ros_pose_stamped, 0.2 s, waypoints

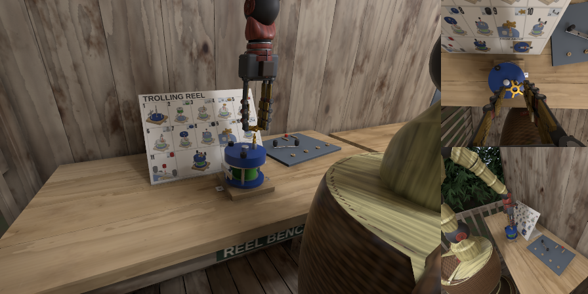R 425 7 201, 1 1 -100, -19 -98 -1, 44. Camera 9 408 361, 77 -52 -38, -56 -83 -1
pose: {position: {x: 0.4251, y: 0.0075, z: 0.2009}, orientation: {x: -0.995, y: 0.098, z: -0.004, w: 0.004}}
gripper: {position: 0.0442}

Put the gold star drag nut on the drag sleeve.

pose: {position: {x: 0.4256, y: 0.0066, z: 0.2007}, orientation: {x: -0.995, y: 0.098, z: -0.003, w: 0.004}}
gripper: {position: 0.0327}
